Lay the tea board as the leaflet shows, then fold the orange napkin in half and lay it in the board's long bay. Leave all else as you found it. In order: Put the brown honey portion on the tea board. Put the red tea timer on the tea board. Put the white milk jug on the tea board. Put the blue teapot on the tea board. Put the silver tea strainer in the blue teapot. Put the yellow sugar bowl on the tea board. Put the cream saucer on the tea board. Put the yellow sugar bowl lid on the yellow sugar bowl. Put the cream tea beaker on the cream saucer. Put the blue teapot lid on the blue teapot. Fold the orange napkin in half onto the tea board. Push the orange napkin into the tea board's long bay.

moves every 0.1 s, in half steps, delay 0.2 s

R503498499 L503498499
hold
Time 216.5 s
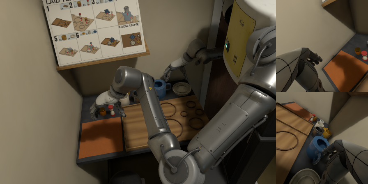C542 R537690481500600500400500508104t509490633i525612635m507613635r489613631e646654504 L452653385500600500600500492104t509510633i525388635m507387635r489387631e515627306

Lr499511501
Lr499545493
Li501500500r500563468
R502500501 Lr501554444
Lr502525450
hold
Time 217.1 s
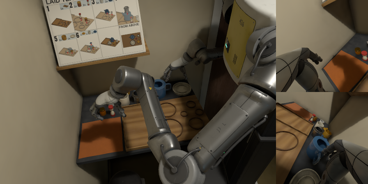C542 R537690481500600500400500508104t509490633i525612635m507613635r489613631e646654504 L452653385500600500600500492104t509510633i525388635m507387635r487444612e515627306

hold
R503498499 L503498497t500498501i500501500r500500497
R502496492501500504500 L509498480t501494501i500504501m500504500
R505492485501500509500t500501500i500499500m500498500r500498500 L514498456t501491501i500508501m500507500
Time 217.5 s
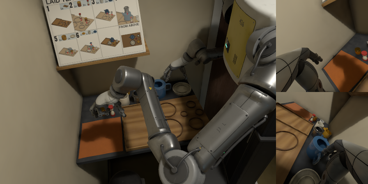C542 R537690481500600500400500508104t509490633i525612635m507613635r489613631e646654504 L452653385500600500600500492104t509510633i526388635m507387635r489457573e516627306

R509488471501500515500t501505501i500495501m500495500r500495500 L523498428499502502500t502490500i500510500m500510500
R512486462501500521500t501508500i500492500m500492500r500492500 L531498405501504503500t501493500i500510500m500511500
R514484458503500524500t502510500i500490500m500490500r500490500 L535498393i500509499m500511500
R514484458501500521500t502510500i500490500m500489500r500489500 L533498391500502500500t501498499i500510500m500511500e573466410
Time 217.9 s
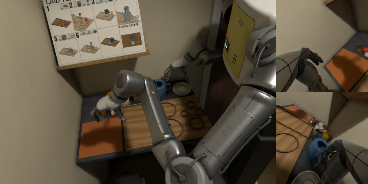C542 R538689477492600500401492508099t509493634i525609636m507609635r489609631e652652496 L455653374499600500600501491086t510499636i526398636m506396635r489457571e525626293

R508488469501500517500t502510500i500490500m500489500r500489500 L532500395500504500500t501494500i500511500m500511500e577456411
R504492480500500513500t502510500i500490500m500489500r500489500 L531500397t501491500i500505500m500506500e583452418
R503496490499500508500t502511500i500489500m500489500r500490500 L531498397499502502500t502490500i500505500m500505500e587446425
Rt502511500i500489500m500489500r500489500 L531496397499502502500t502491500i500503500m500504500
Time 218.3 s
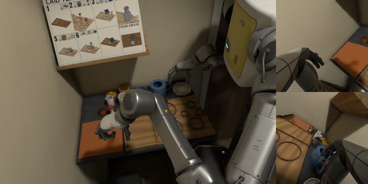C542 R539685469477597502403477508073t511506634i525595636m506596635r489596631e660650485 L462653350499600501599501488068t511494634i526411636m506410635r489457571e542617274

Rt502511501i500489500m500489500r500489500 L533498397500502500500t500492500i499507500m500507499r500499499
Rt500504500i500498500m500499500r500494500 L533498397500502500500t500501500i500501500m500501500r500499500
Rt501518497i499490498m500495499r500496500 L533498399499504502500t500499500
Rt500499500i500497500m500498500 L529498404i500498500m500498501r500500501
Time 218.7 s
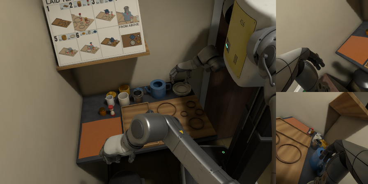C542 R539685468475597502404475508046t513519634i525582636m506582635r489582631e661649484 L469653327498600501599502487051t513484634i525416636m506416635r489457571e562602260

Rt500500501m500496500r500498500 L524498426
Rt500507499i500495500m500497500 L518498451
Rt500499500i500501500m500499500 L510498476498502499500
Rt500498500
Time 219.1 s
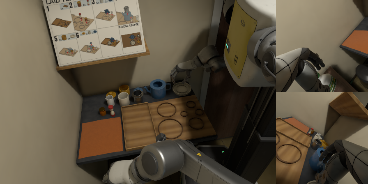C542 R539685468475597502404475508040t514523634i525578635m506579635r489579631e661649484 L474653308497600501599503485053t513484634i525415636m506414636r489456572e574587255

hold
L501500503500498500500
hold
hold
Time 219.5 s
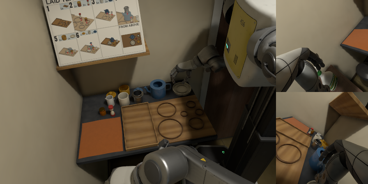C542 R539685469475597502404475508039t514523634i525579635m506579635r489579631e661649484 L475653306497600501599503484053t513484634i525415636m506414636r489456572e575586255

hold
hold
R503500505 L503496503
hold
L503496503
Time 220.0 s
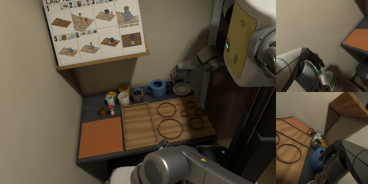C542 R539685468475597502404475508040t514523634i525579635m506579635r489579631e661649484 L475653306497600501599503485053t513484634i525415636m506414636r489456572e575586255

hold
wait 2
B499501498
B497503493
B495507484
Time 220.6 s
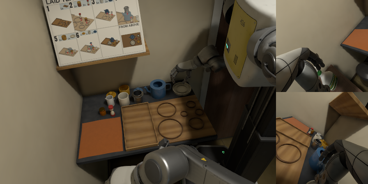C542 R539685469475597502404475508040t514523634i525579635m506579635r489579631e661649484 L475652307497600501599503484053t513484634i525415636m506414636r489456572e575586255

B492511476
R504498499 B489515468
B487519460
B485522453
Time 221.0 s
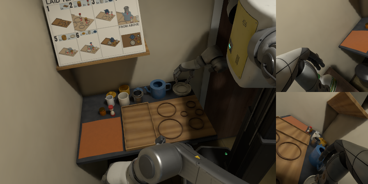C542 R547685469475597503404475515040t514523634i525579635m506579635r489579631e669649476 L471652312497600501597503478053t513484634i525415636m506414636r489456572e567586253

B483525446
B481528440
B479531434
B478533430
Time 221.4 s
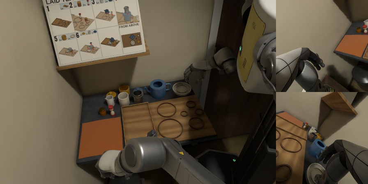C542 R563685467476597507408475530040t514523634i525579635m506579635r489579631e685649454 L463652323498600501593503462053t513484634i525415636m506414636r489456572e549586250

B477535426
B476537422
B476538419
B475539418
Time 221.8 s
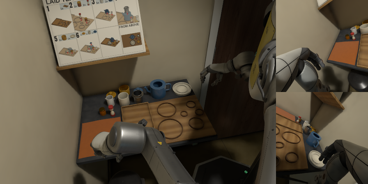C542 R586685459478597513417475550040t514523634i525579635m506579635r489579631e702649419 L457652342498600502582503443053t513484634i525415636m506414636r489456572e523586252

B475539418
B475539418
B475538419
B475537421
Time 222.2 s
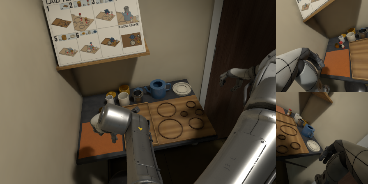C542 R608685445482597518432475569040t514523634i525579635m506579635r489579631e710649378 L453652363498600502565503424053t513484634i525415636m506414636r489456572e496586260

B477536424
B478534427
B479532432
B480529437
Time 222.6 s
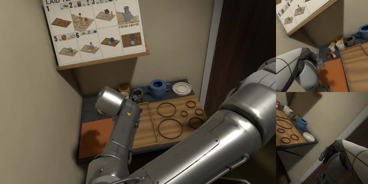C542 R625685428486597521450475583040t514523634i525579635m506579635r489579631e709649339 L456652384499600503546503411053t513484634i525415636m506414636r489456572e473586273

B482527443
B484524449
B486520456
B488516464
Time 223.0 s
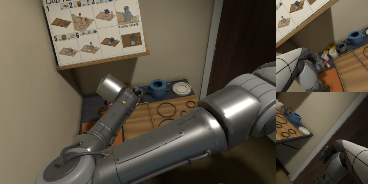C542 R634685412490597523465475590040t514523634i525579635m506579635r489579631e702649310 L460652399499600503530503404053t513484634i525415636m506414636r489456572e458586287

B491513472
B493510480
B496505488
hold
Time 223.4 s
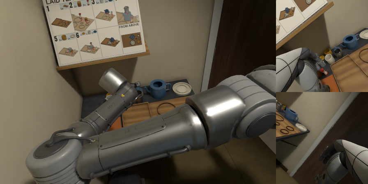C542 R638685404493597524473475593040t514523634i525579635m506579635r489579631e696649295 L464652406500600503521503402053t513484634i525415636m506414636r489456572e451586295

hold
hold
R503504499 L503504499
R501514498e498516499 L501514498e500514500
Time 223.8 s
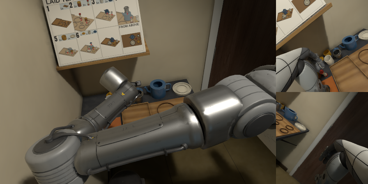C542 R639685403493597524474475593040t514523634i525579635m506579635r489579631e696649294 L464652407500600503520503402053t513484634i525415636m506414636r489456572e451586295

R501528498e500534500 L501528498e500528500
R501542498e500542500 L501540498e500542500
R503552499e497540497 L503548499e501552498
R504548499e497540497 L504544499e500548500
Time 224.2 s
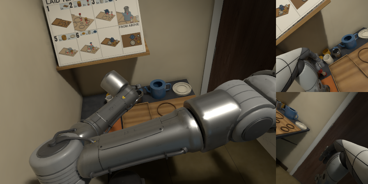C542 R639691403493597524474475593040t514523634i525579635m506579635r489579631e696655294 L464659407500600503520503402053t513484634i525415636m506414636r489456572e451592295

R503542499e498542499 L504542499e500544500
R503540499e500542500 L503538499e500540500
R503540499e500542500 L501538498e500540500
R503540499e500542500 L503540499e500542500
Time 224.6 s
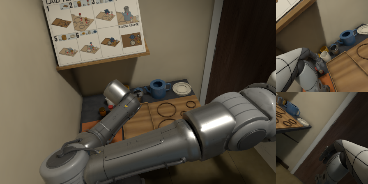C542 R639702403493597524474475593040t514523634i525579635m506579635r489579631e695664294 L464669407500600503520503402053t513484634i525415636m506414636r489456572e451603295

R503540499e500542500 L503538499e500540500
R502542501e500542500 L503538499e500542500
R502538501e500542500 L503536499e500540500
R503538499e500542500 L503538499e500538500
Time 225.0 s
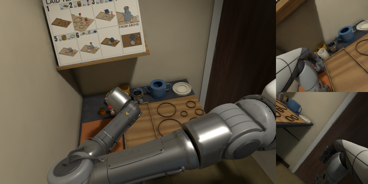C542 R639711403493597524474475593040t514523634i525579635m506579635r489579631e695673294 L464678407500600503520503402053t513484634i525415636m506414636r489456572e451612295

R503534499e502542501 L503532499e499534502
R503522499e501536503 L503520499e497522501
hold
hold
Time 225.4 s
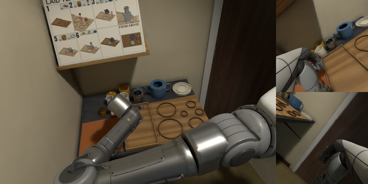C542 R639718403493597524474475593040t514523634i525579635m506579635r489579631e696681294 L464685407500600503520503402053t513484634i525415636m506414636r489456572e451619295

hold
hold
R499500502 L499500502
R496498511500494500500 L486498512500502500500
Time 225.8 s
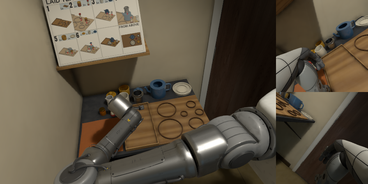C542 R639718403493597524474475593040t514523634i525579635m506579635r489579631e696682294 L464685407500600503520503402053t513484634i525415636m506414636r489456572e451619295

R491496527500488500500 L469496526500504500500
R483494547500478500500 L446496543500508500500
R473492563498470499500 L428496559498510499500
R470490574498466499500 L420494566497512501500
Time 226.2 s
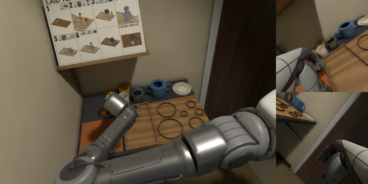C542 R636717409491597524465475590040t514523634i525579635m506579635r489579631e701686305 L457685412500600502517502401053t513484634i525415636m506414636r489456572e450618300

R468488578498464499500 L418494566499512502500
R468488578498464499500 L414492563499512502500
R467486576499464502500 L415492561499512502500
R467486576499464502500 L417494561499510502500
